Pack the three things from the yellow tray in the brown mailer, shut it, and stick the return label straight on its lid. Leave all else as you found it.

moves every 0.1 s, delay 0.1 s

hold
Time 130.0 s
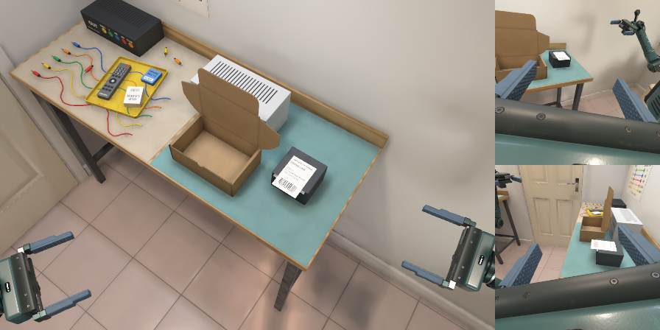C558 R586679322412507547544472586110e618725242 L425678309589507546545507411110e376748265

Le502501504
Le505502510
hold
hold
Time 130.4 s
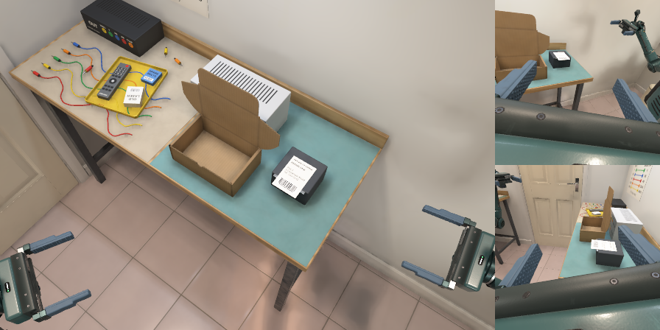C558 R586679322412507547544472586110e618725242 L425678309589506546546507411110e377748267

hold
R500499500 L500499500
R500495500e500495500 L500495500e501496502
R500489500e500489500 L500489500e502489502
R500482500e500482500 L500482500e501482501
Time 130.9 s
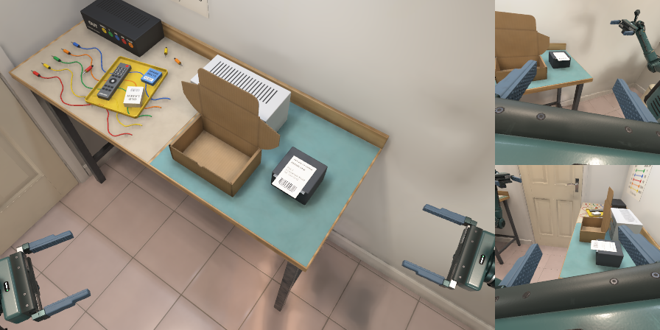C558 R586677322412507547544473586110e618724243 L425677309589507546545506411110e377748268

R500477500e500478501 L500477500e498477501
R500475500e500477502 L500474500e497475501
R500476500e500477501 L500475500e498476501
R500477500e500477500 L500477500e499477501
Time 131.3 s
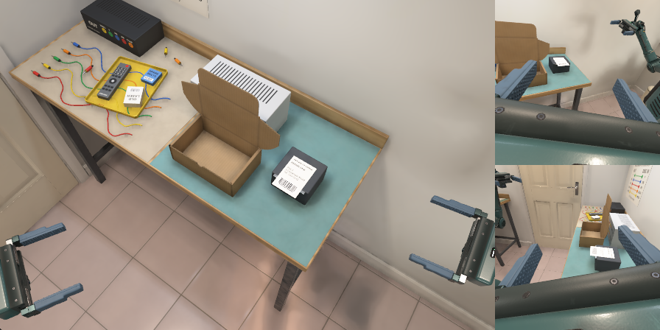C558 R586667322412507547544472586110e618715243 L425667309589507546545507411110e377738269

R500478500e500478500 L500479500e500479500
R500479500e500479500 L500479500e501479500
R500479500e500479500 L500479500e501479500
R500479500e500479500 L500479500e500479500
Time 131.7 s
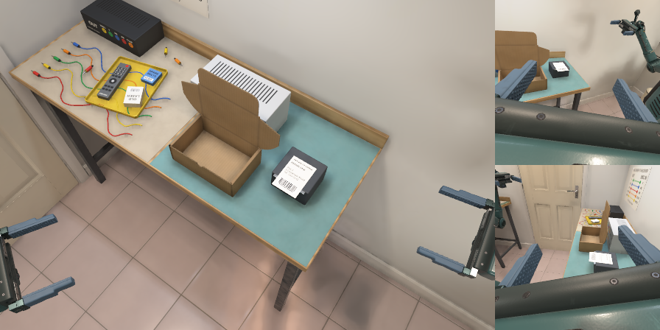C558 R586658322412507547544473586110e618706243 L425657309589507546545507411110e377729269

R500479500e500479500 L500480500e500480499
R500479500e500479500 L500480500e500480499
R500481500e500480499 L500481500e501481500
R500485500e500482497 L500485500e504485499
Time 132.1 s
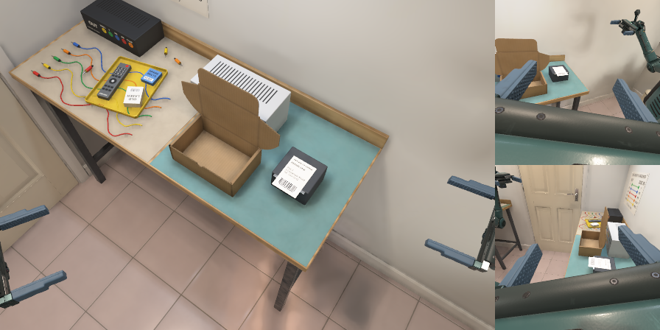C558 R586650322412507547543472586110e618697243 L425650309589507546545507411110e377720269

R500492500e500489497 L500492500e505492498
hold
hold
hold
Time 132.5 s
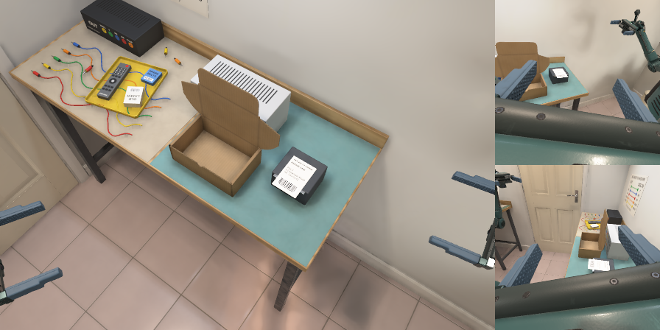C558 R586646322412507547544472586110e618691242 L425646309589507546545507411110e378716268

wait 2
R500500500
B501502499
B502505497
B503509495
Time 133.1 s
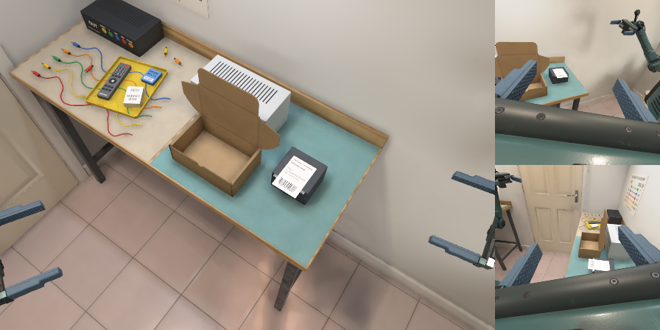C558 R586646322412507547544472586110e618692242 L425645309589507546545507411110e378716269

B503511494
B504513493
B505515492
B506518490
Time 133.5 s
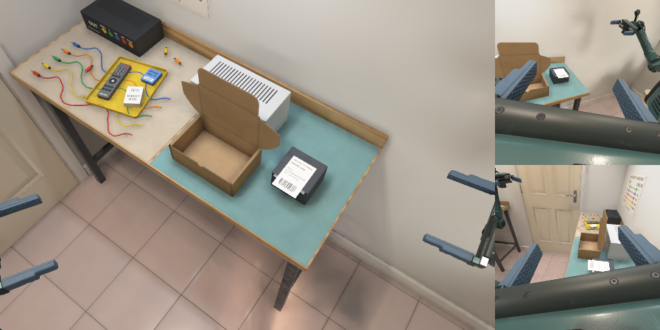C558 R584646323413507548545472585110e614692242 L423646312589507544544507410110e375716273

B507520489
B507522488
B508524487
B509526486
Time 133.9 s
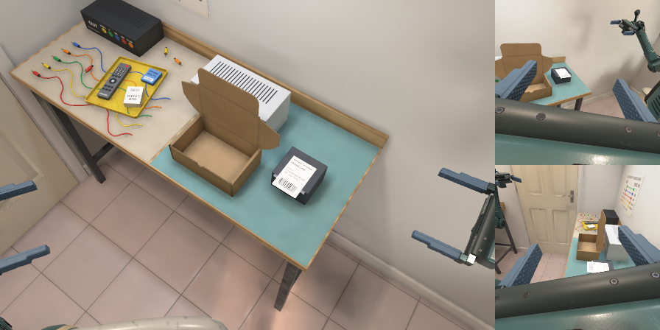C558 R580646324414507551548472583110e607692243 L418645319591507541541507409110e369716281

B510529484
B510531483
B510532483
B511533482
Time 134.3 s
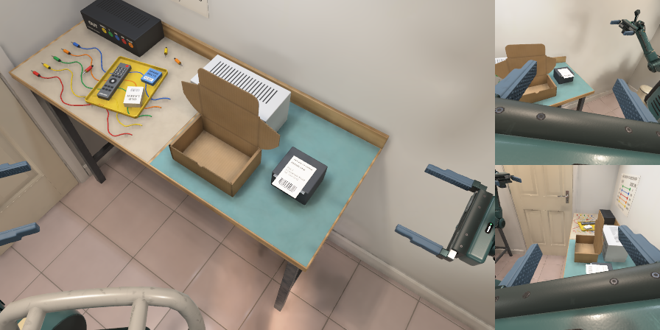C558 R573646327417507555552472581110e597692244 L412646329593507537537507407110e361716293

B512534481
B513536480
B513537480
B513538479
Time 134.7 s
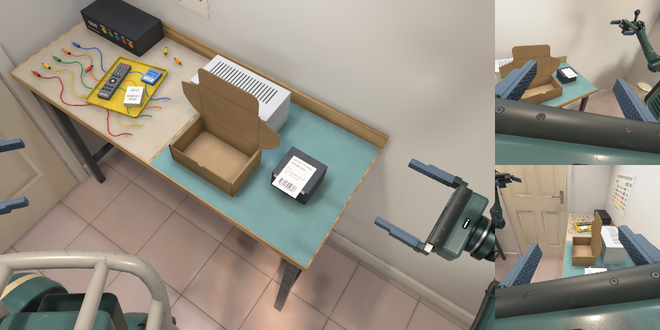C558 R566646330420507560556472578110e585692246 L405646341595507532532507405110e352716308

B513539478
B513540478
B514540478
B514541478
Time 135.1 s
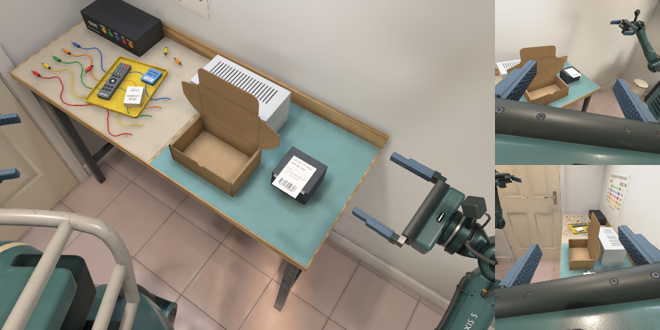C558 R558646334424507565561472574110e571692249 L397646355596507526525507404110e342716326

B514541478
B514541478
B514540477
B514540477
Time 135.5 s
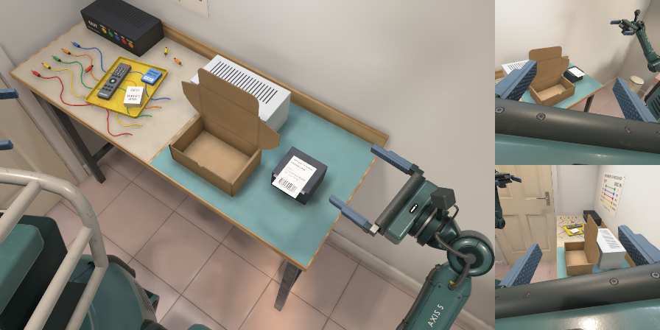C558 R549646339428507570566472570110e557692254 L391645371598507519519507402110e334716345

B514540478
B513539479
B513538479
B513537480
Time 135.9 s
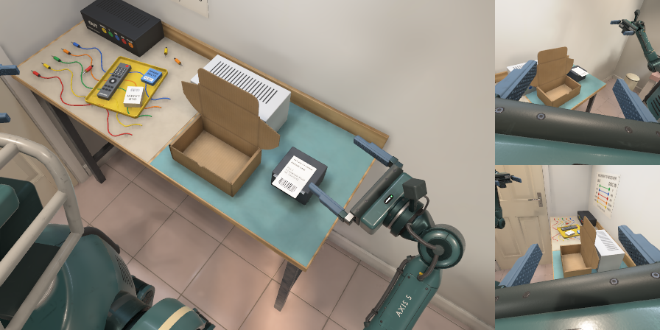C558 R541646345433507574570472566110e544692259 L385646387599507513513506401110e327716365

B512536480
B511535481
B511534481
B511532483
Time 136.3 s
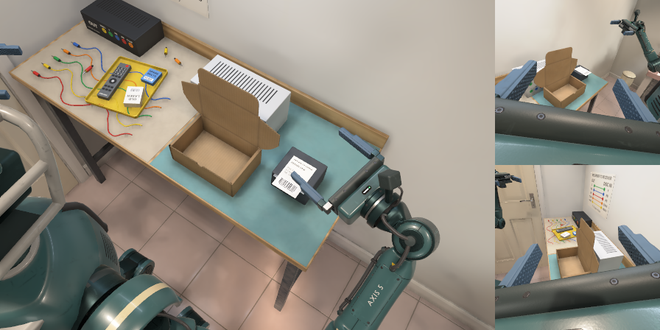C558 R535646350438507578574472561110e532692264 L381645401600507507507507400110e322716383

B510530484
B510528485
B509526485
B508524486
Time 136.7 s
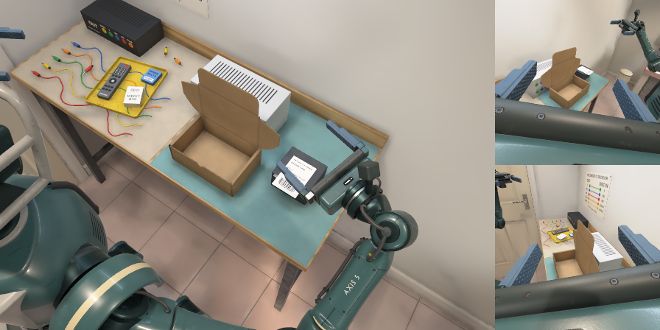C558 R529646355442507581577472558110e522692269 L379645414600507502502507400110e318716398

B507522488
B507520489
B506518490
B505516492
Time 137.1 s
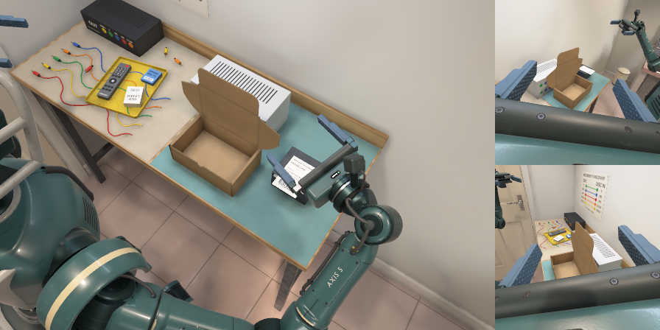C558 R525646358445507583579472555110e515692273 L377645423600507498498507400110e316716410

B504513493
B503510494
B503508495
B502506497
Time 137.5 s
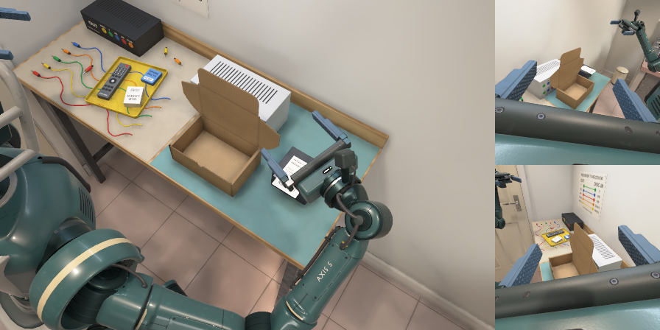C558 R523646361447507584580472553110e511692275 L376646428600507496496507400110e315716417

hold
hold
hold
hold
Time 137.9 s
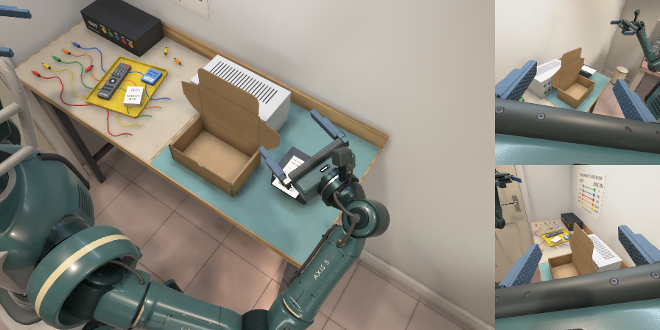C558 R522646361447507585580472553110e510692276 L376646430600507496495507400110e315716418

hold
L502504504502503501460
L505509509504506503460
L507515515507510505460
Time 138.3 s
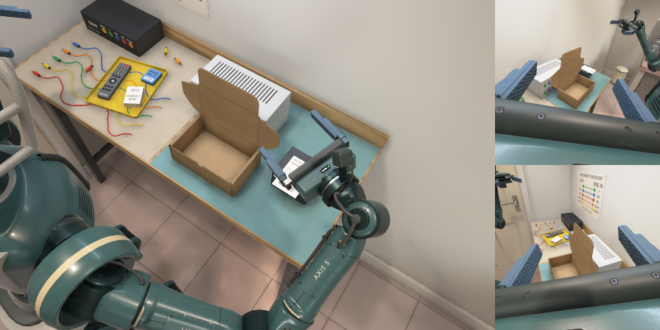C558 R522646361447507585580472553110e510692276 L376646430600507494494507400109e315716419

L509518518509513507460
L510520520510514507467
L510521520510514507500
L509521521510514507500
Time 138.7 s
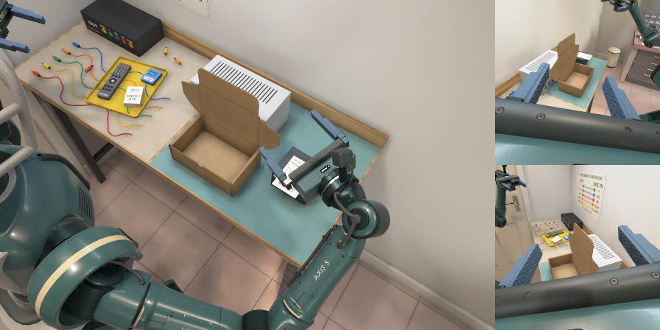C558 R522646361447507585580472553110e510692276 L380653438596517478475518405073e316713422

L508520521510514507500
L508520521510514507500
L509521521510514507500e492473512
L509522521510513507500e488468511
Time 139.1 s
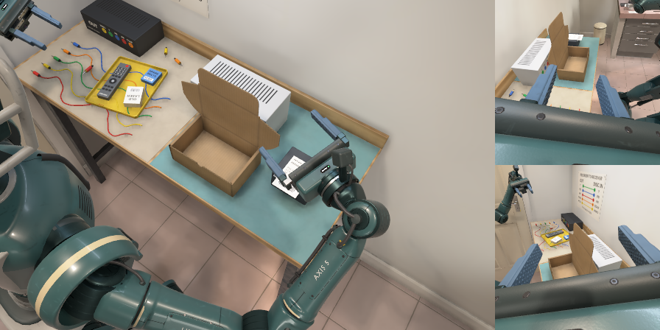C558 R522646361447507585580472553110e510692276 L384663446587532462454527416058e315705427

L508523520510513507500e488463511
L507523519510514507500e491459512
L506524520510514507500e501466514
L504525520510513507500e513480515
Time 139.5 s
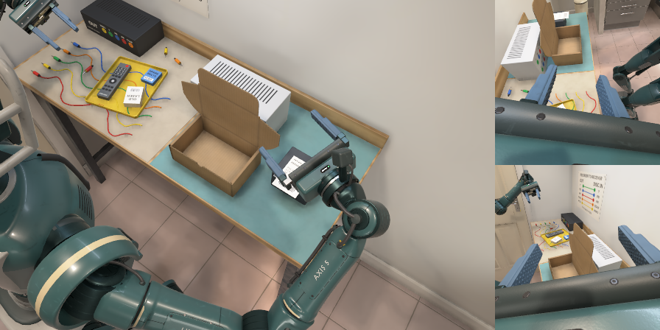C558 R522646361447507585580472553110e510692276 L387672455574547451434532432058e311690432

L505526520510513507500e522489517
L505527519510514507500e524492516
L504527519511514508500e525493515
L503527518511514508500e523494512
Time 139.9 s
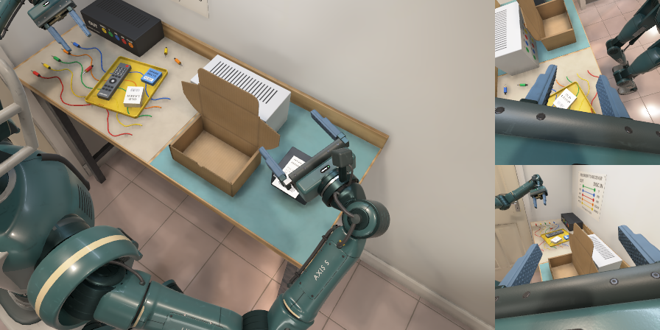C558 R522646361447507585580472553110e510692276 L389684463558561445419533452058e318684439

L503528518510514507500e520489511
L503528518510513507500e515484509
L502528519510513507500e516485508
L501529519510514507500e518489507
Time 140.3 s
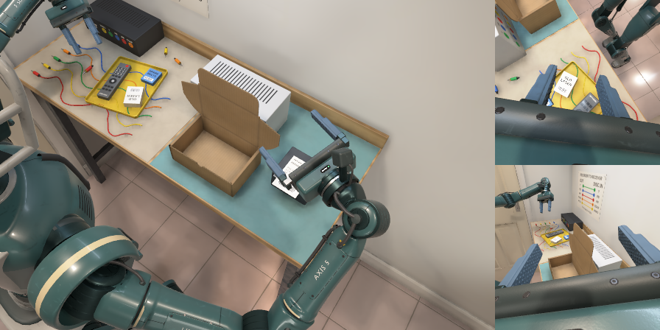C558 R522646361447507585580472553110e510691276 L390695471539574445408529474058e327679444

L501529519510514508500e520490507
L502528519511514508500e520494505
L502528519511514507500e519492505
L502528519510514507500e520491505
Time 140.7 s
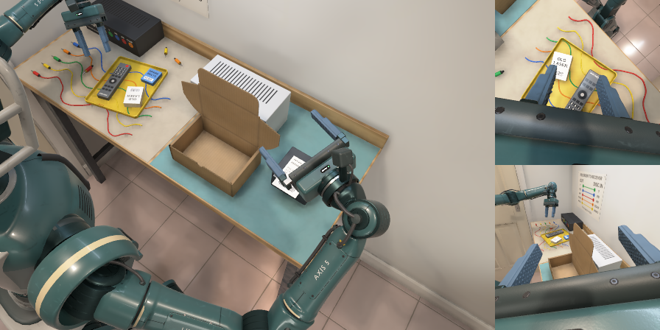C558 R522646361447507585580472553110e510691276 L390708479519585451402520498058e336675447

L501527520510514507500e521495504
L502527519510513507500e521501503
L502527519510513507500e521504502
L501522516508511506500e517503501
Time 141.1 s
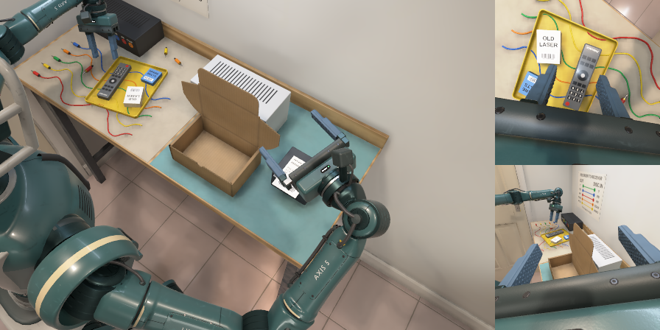C558 R522646361447507585580472553110e510691276 L390719487500592462403509520058e345673449

L501516512506508504500
L501508506504504502500
L501503502
hold
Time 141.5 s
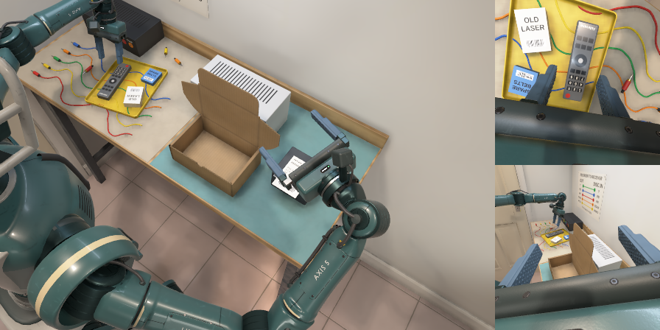C558 R522646361447507585580472553110e510691276 L391726492490595471406500533058e350674449

hold
L498509500500500500503
L497520499
L495531498
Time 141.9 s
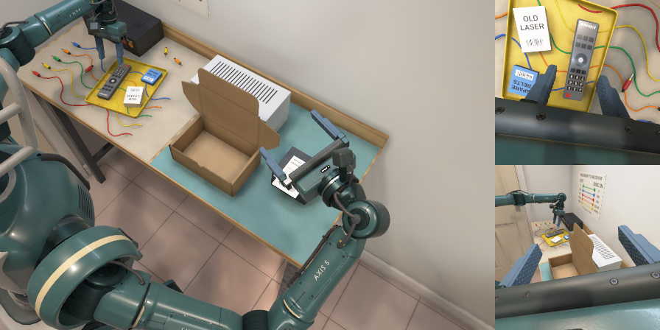C558 R522646361447507585580472553110e510691276 L391728492490595471406500533061e350675449

L495536498499499499500
L496533498
L498526497
L499520496
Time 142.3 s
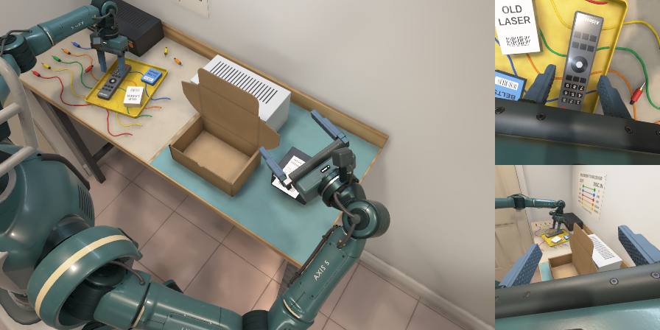C558 R522646361447507585580472553110e510691276 L388742492490595470405500532061e349680448

L498517496501500500479
L498511498
L498506499
hold
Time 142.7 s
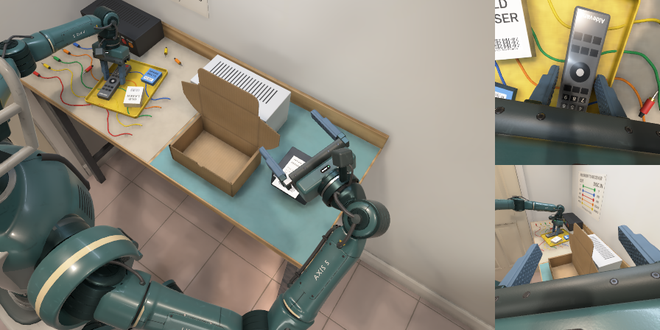C558 R522646361447507585580472553110e510691276 L388749490490595471405500532047e348683448

hold
L500490499499499500500
L503478495499498500495
L512471483499494500500
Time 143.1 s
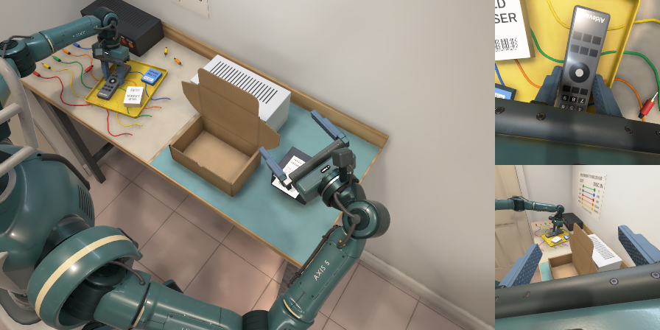C558 R522646361447507585580472553110e510691276 L388748490490595470405500532044e347683448

L521471469498489501500
L528476460496485501500
L531482457496484500500
L532486456496484500500
